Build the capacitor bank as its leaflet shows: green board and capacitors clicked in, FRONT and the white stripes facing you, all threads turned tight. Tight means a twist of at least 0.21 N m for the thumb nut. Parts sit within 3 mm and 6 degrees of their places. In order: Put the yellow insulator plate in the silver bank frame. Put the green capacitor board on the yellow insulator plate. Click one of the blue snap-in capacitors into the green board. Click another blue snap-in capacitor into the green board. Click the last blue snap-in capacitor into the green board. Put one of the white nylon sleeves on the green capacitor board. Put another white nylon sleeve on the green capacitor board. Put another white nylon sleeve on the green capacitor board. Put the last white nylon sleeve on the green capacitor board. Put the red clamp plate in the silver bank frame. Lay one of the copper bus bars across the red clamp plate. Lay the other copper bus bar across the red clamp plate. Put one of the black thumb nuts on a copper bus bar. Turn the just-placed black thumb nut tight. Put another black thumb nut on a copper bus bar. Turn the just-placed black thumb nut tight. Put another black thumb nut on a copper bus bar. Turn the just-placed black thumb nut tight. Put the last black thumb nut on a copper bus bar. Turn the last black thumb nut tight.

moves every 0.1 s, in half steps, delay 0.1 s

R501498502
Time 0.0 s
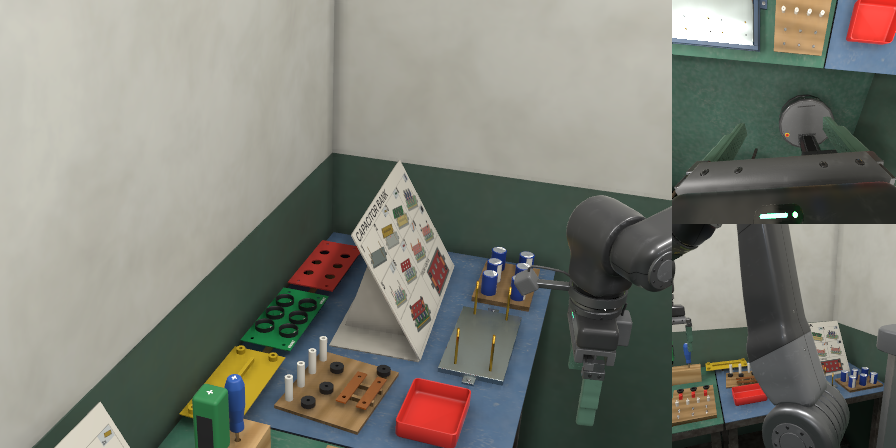C526 R580670474500600500517500599110e663573491

R501494502
R501480502e500482500
R503462500e500464500
R503450500e501454502
R503452500e501456502
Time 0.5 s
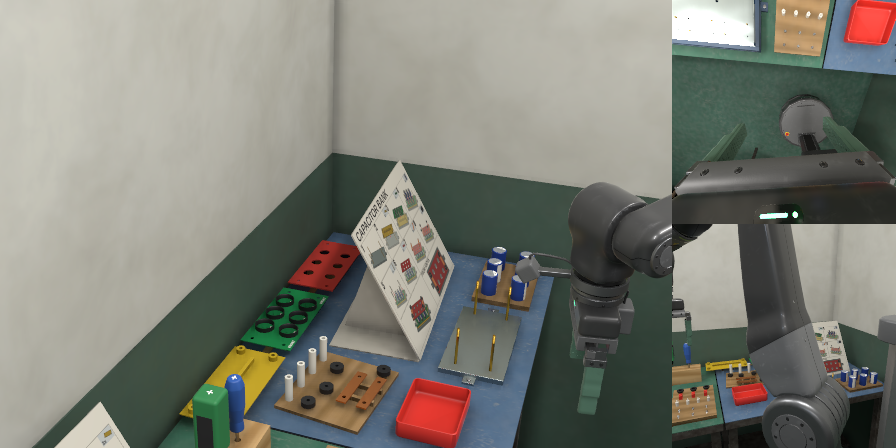C526 R580664474500600500517500599110e663569491

R501456502e500458500
R501468502e496460498
hold
hold
hold
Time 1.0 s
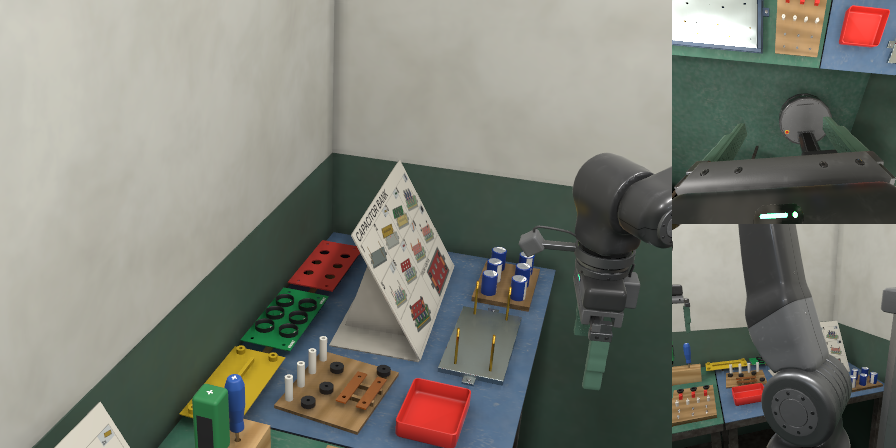C526 R580657474500600500517500599110e663559491

hold
hold
hold
B504496499
B510490497
B516483495
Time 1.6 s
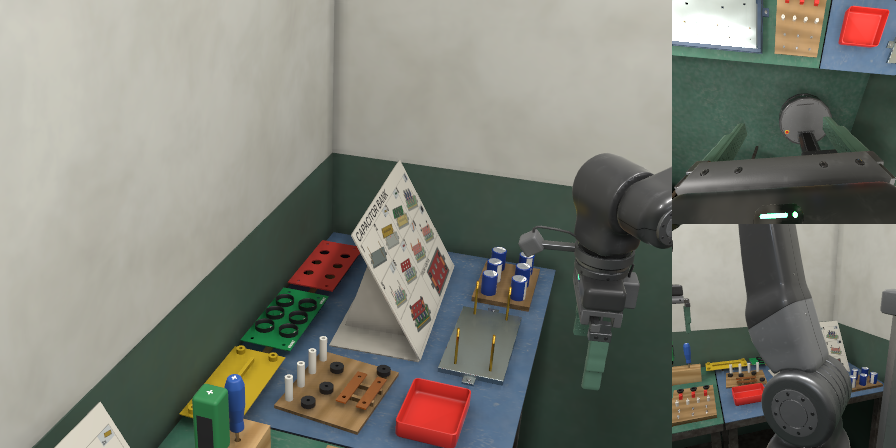C526 R580656475500600500517500598110e662559492

B522476493
B528470491
B534464489
B538460487
B541456486
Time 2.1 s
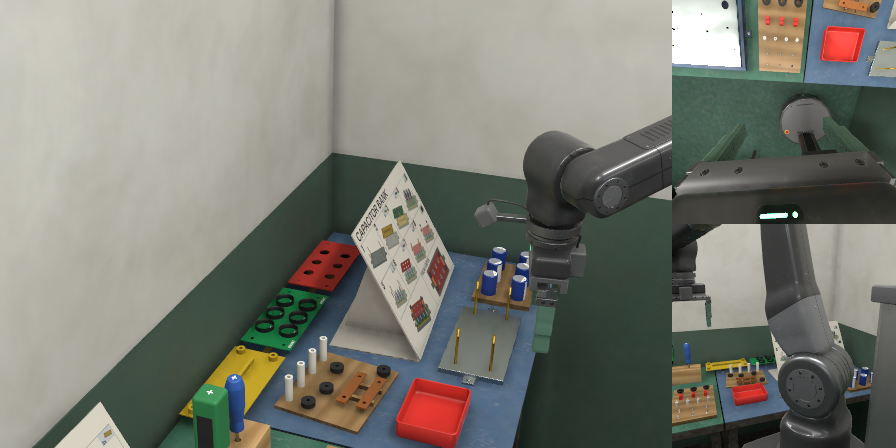C526 R568656497500600500520500598110e652559509

B544453485
B547450485
B548448485
B548448484
B548449484
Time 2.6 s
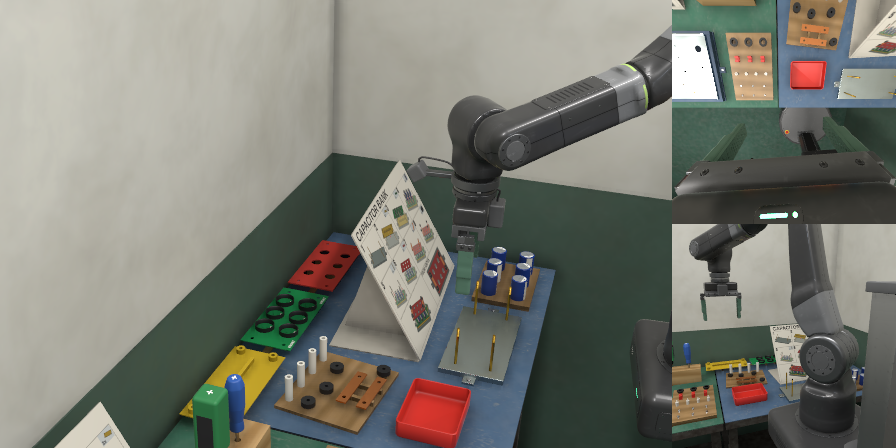C526 R548657535500600500526500597110e634559541

B547450485
B545452486
B541456486
B537460487
B533465489
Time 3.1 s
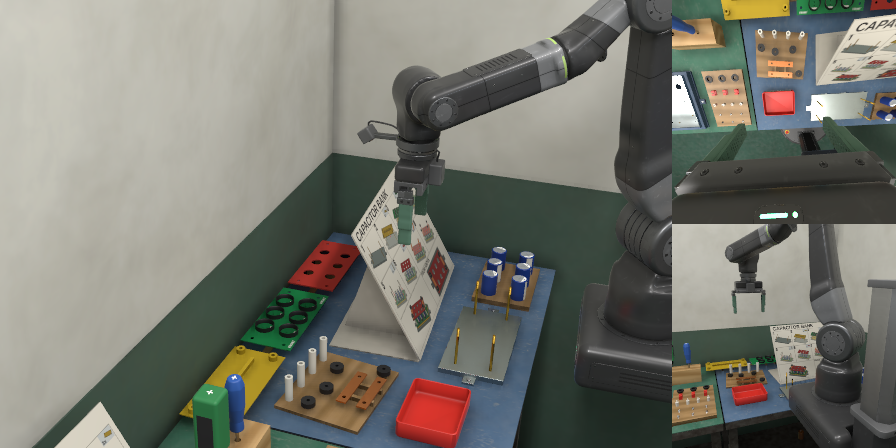C526 R532657573500600500531500595110e617559575

B528470491
B523476493
B517483495
B510490497
hold
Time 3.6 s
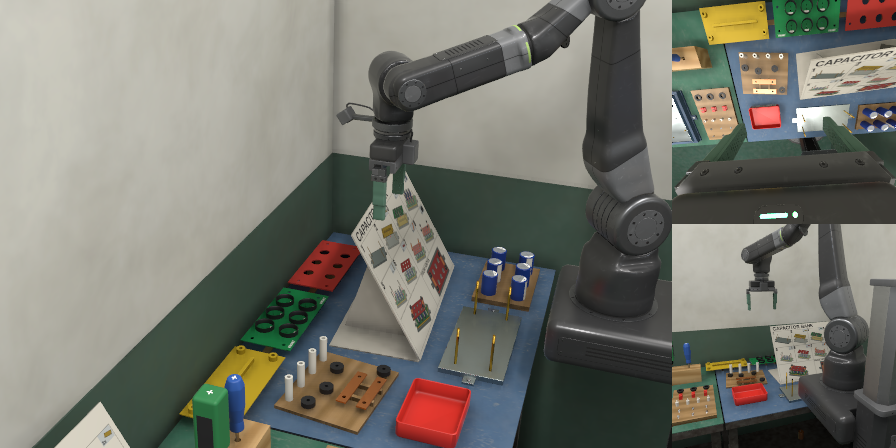C526 R524656593500600500534500594110e609559594

hold
hold
hold
hold
hold
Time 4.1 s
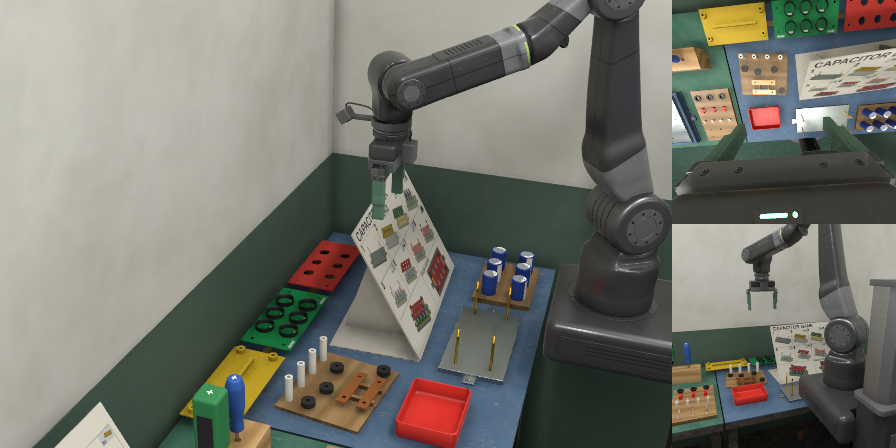C526 R524656593500600500534500594110e608559596

hold
E503501
E521507
E551517
E582528
E601534
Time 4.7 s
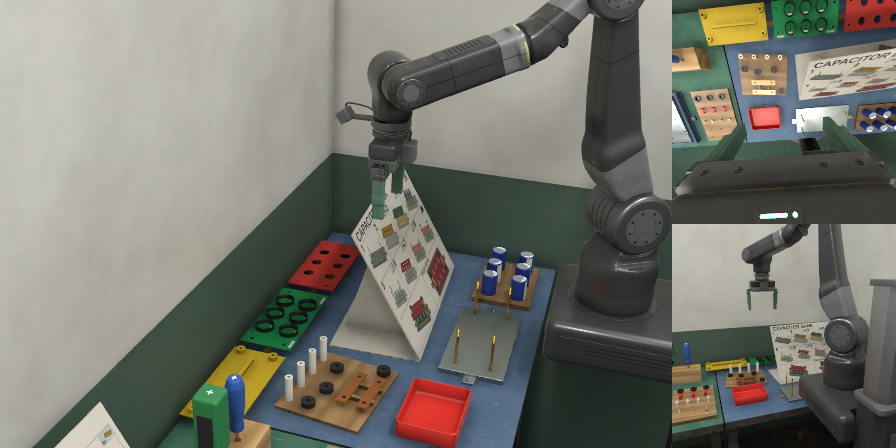C526 R524656593500600500534500594110e608559596

E600533
E578526
hold
hold
hold
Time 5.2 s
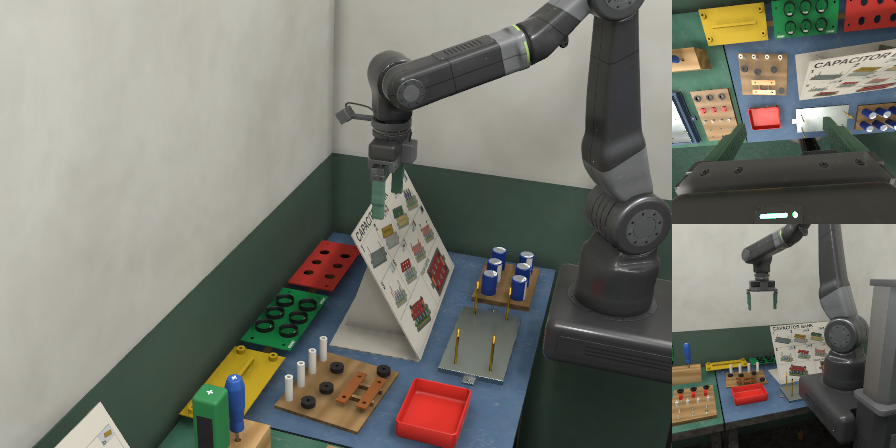C526 R524656593500600500534500594110e608559596

hold
hold
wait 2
R514516504500500500460
R529534509500500500460
R543554513500500500460
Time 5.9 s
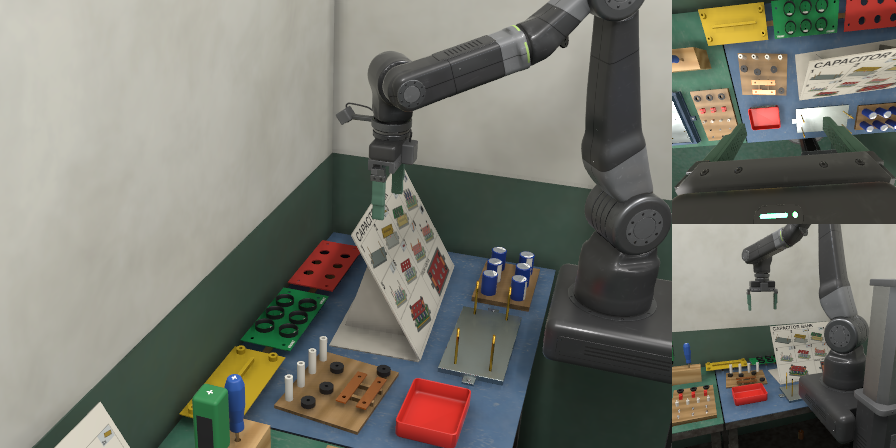C526 R525658593500600500534500594110e608559596

R554568515
R561578517500500500460
R564580518500500500460
R561582517500500500473
R561582517
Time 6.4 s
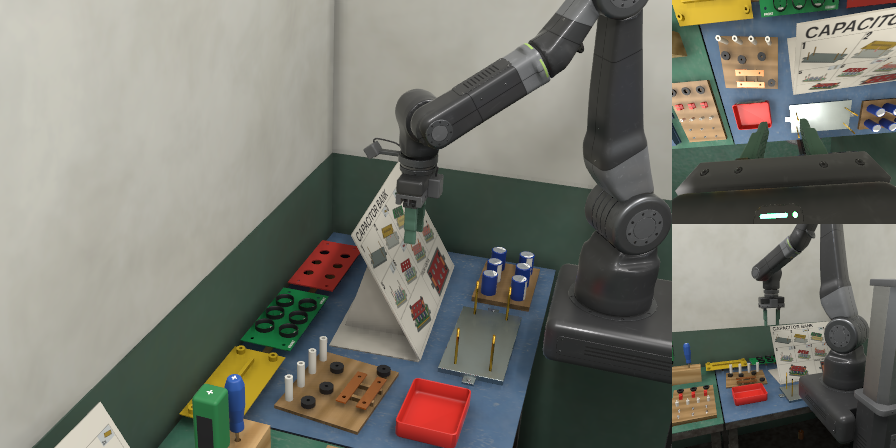C526 R538676597500600500534500594034e610559596

R561582517
R559582517
R556582514
R550576514
R537560510
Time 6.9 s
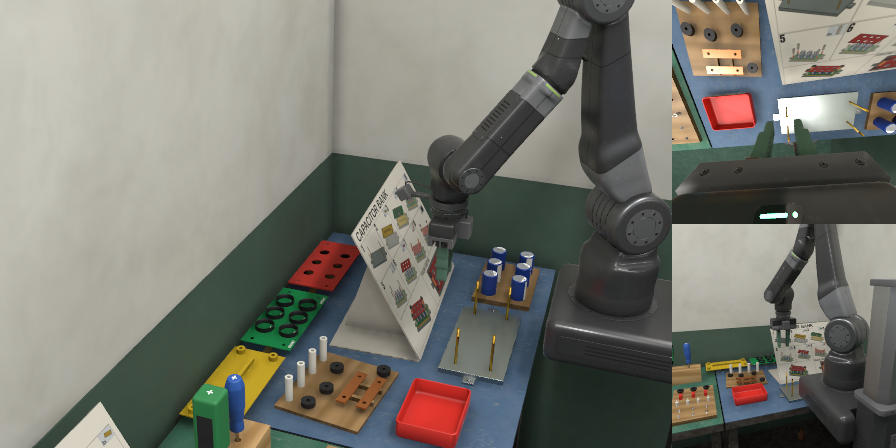C526 R554698601500600500534500594028e602561595

R524542507
R511522502
hold
hold
hold
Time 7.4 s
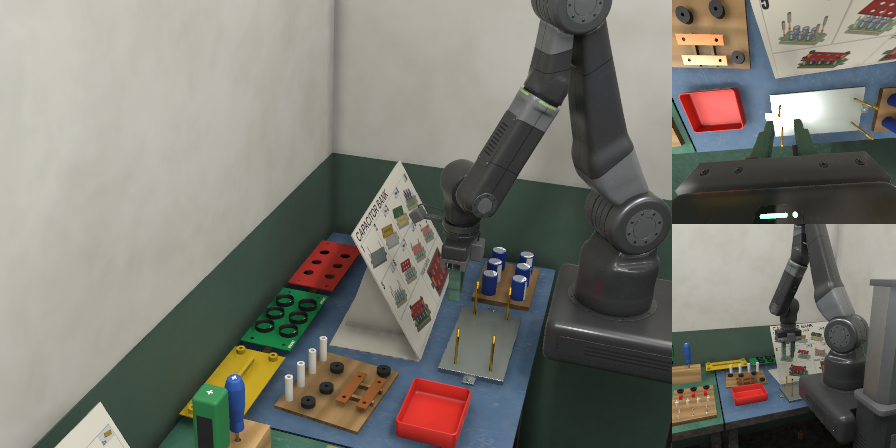C526 R559708602500600500534500594028e594564593

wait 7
R503498501
hold
hold
hold
R481504494
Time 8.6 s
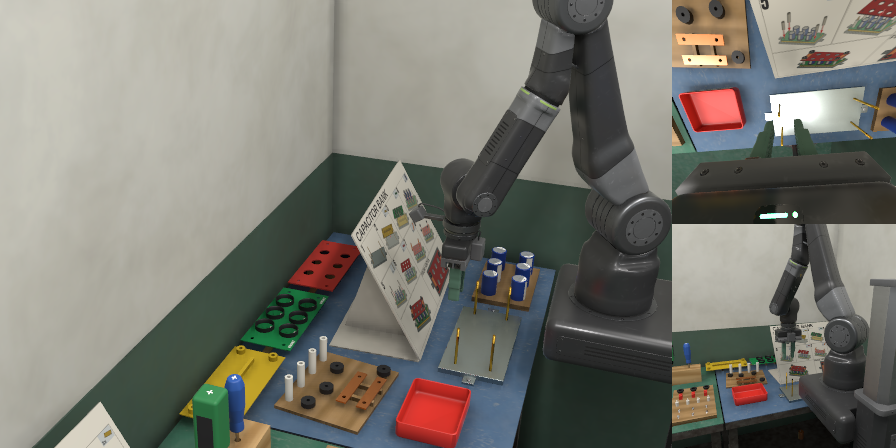C526 R560708602500600500534500594028e594564593

R457506487
R431510478
R414512473499498503500
R405514470499476503500
R400512469500452500500
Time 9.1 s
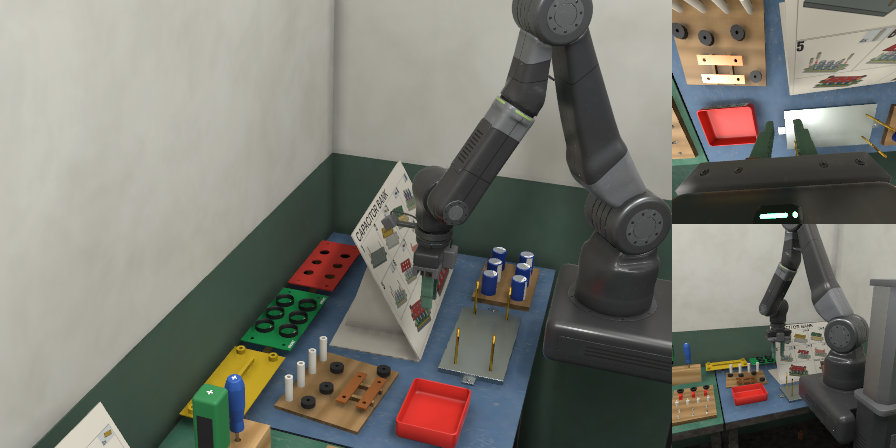C526 R544711597500600500532500595028e586568591

R398512470500440500500
R399512472500438500500
R400510474499438503500
R400510474499438503500
R400510476500438500500
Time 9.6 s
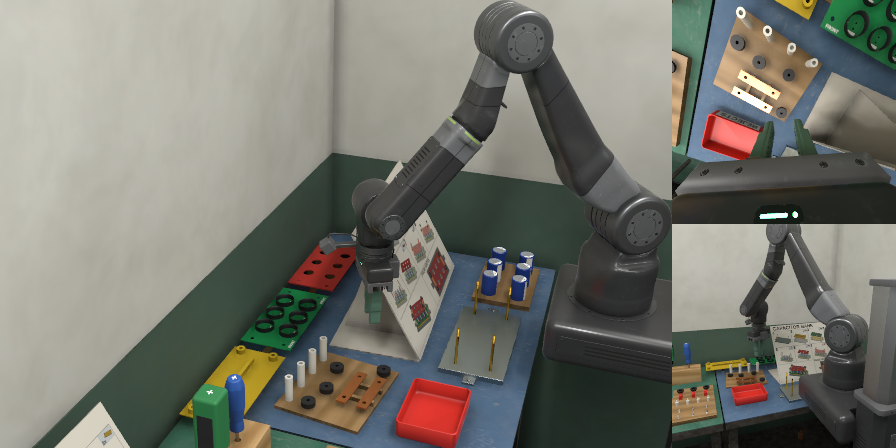C526 R516714590500600500477500597028e571578586

R399510478500438500500
R398508481499438503500
R399508483499438503500
R399510483501438502500
R399516485500438500500
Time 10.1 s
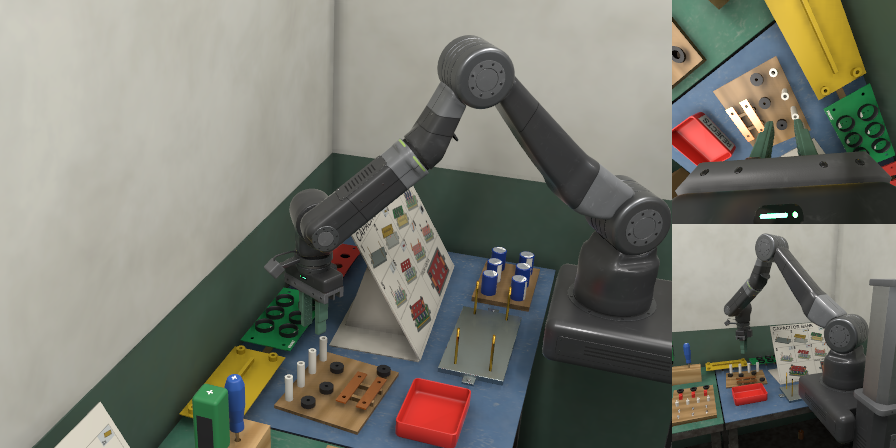C526 R488717584501600500428501569028e557592583

R402526486500440500500
R404536487499448503500
R415548487499468503500
R429554491
R456552494
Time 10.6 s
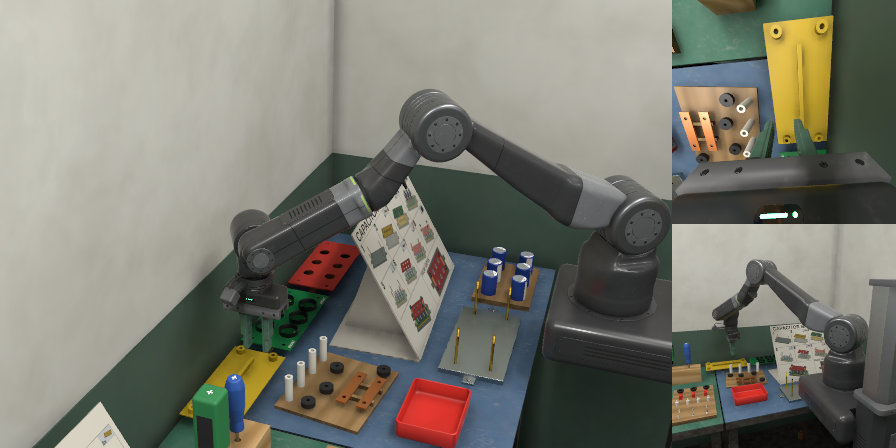C526 R463727580501600500406501533028e542614581

R480540497
R496520499
R500506500
hold
hold
hold
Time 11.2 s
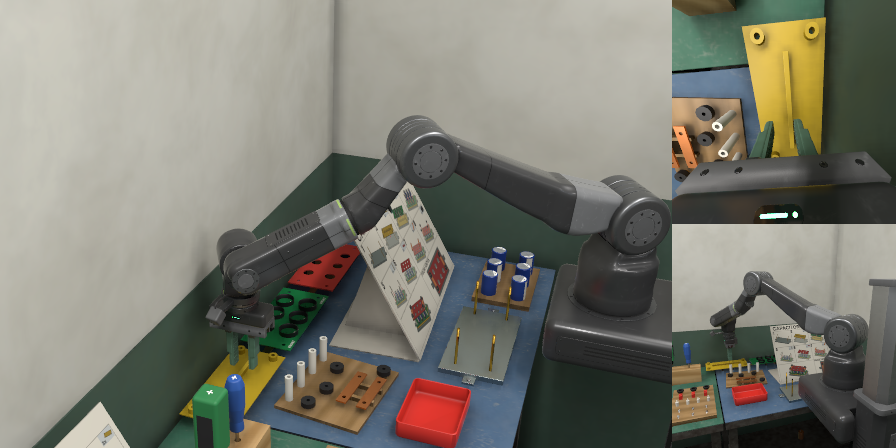C526 R458734580500600500406500534028e537626580

hold
R503496501
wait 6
R498510501
R494524500
R496532499
R498530501
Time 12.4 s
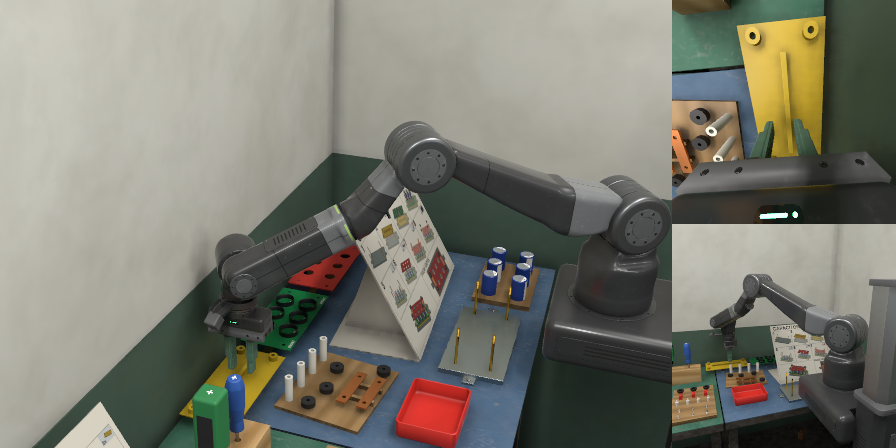C526 R457738580501600500406501534028e536628580

R500520500
R503510501
R503502501
hold
R503500501500500500472
